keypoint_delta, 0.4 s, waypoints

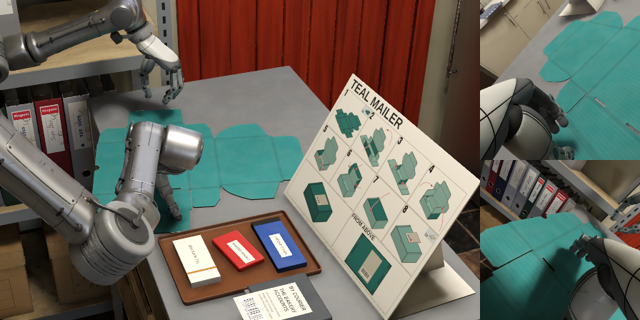R -177 1002 1365, -2 100 7, -39 -7 92, 104, tips 6 -40 114, 25 142 112, 6 143 113, -12 143 108. L -205 923 1681, -19 98 -1, -98 -19 11, 27, tips 15 -29 134, 25 -73 135, 6 -73 135, -11 -74 131. Base. Camera 1864, 0 55 83, 100 0 0

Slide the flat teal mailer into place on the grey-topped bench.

R500502500498501501499499501t500501501i500500500m500500499r500499500 L557545530491498493501502507t500501500i500500500m500500500r500500500 B500500500
